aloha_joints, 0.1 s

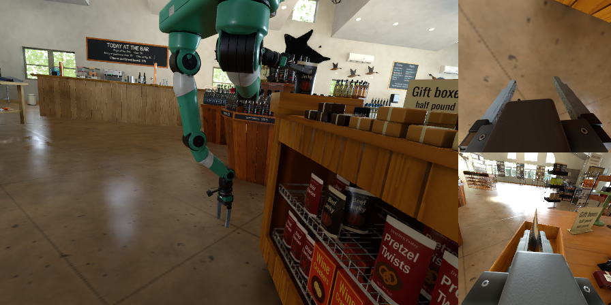R joints -50 69 69 114 85 -142, 529 95 1036, 93 -30 -21, -30 -95 0, 20. L joints 0 5 50 0 -54 0, 229 199 302, 0 0 -100, 0 -100 0, 80. Torso joints 13. Base. Camera -336 -758 896, 50 84 -22, 87 -49 9
[0.000, 0.081, 0.865, 0.000, -0.946, 0.000, 1.00, -0.881, 1.209, 1.211, 1.998, 1.487, -2.483, 0.25, 0.013, 0.000, 0.000, 0.000]

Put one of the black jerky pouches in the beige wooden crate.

[0.000, 0.082, 0.864, 0.000, -0.946, 0.001, 1.00, -0.879, 1.106, 1.248, 1.995, 1.457, -2.423, 0.21, 0.013, 0.000, 0.000, 0.000]
